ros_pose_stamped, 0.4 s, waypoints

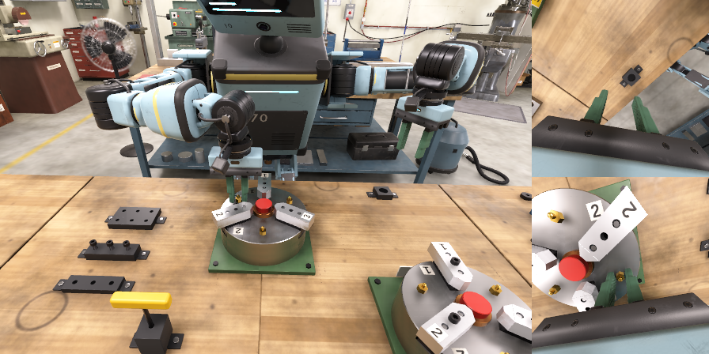R 498 -93 92, 0 0 -100, -7 -100 0, 18. L 410 345 171, 0 0 -100, -90 -44 0, 44. Base. Camera 1016 -58 480, -84 5 -54, 5 100 2
right_pose: {position: {x: 0.4977, y: -0.0932, z: 0.0921}, orientation: {x: -0.999, y: 0.034, z: 0.000, w: 0.001}}
right_gripper: {position: 0.0183}
left_pose: {position: {x: 0.4101, y: 0.3452, z: 0.1707}, orientation: {x: -0.849, y: 0.528, z: -0.001, w: 0.001}}
left_gripper: {position: 0.0437}
base: {forward: 0.0000, left: 0.0000, turn_left: 0.000}

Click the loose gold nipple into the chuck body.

right_pose: {position: {x: 0.4976, y: -0.0932, z: 0.0982}, orientation: {x: -0.999, y: 0.034, z: 0.000, w: 0.000}}
right_gripper: {position: 0.0178}
left_pose: {position: {x: 0.4099, y: 0.3450, z: 0.1709}, orientation: {x: -0.849, y: 0.529, z: -0.001, w: 0.001}}
base: {forward: 0.0000, left: -0.0005, turn_left: 0.000}
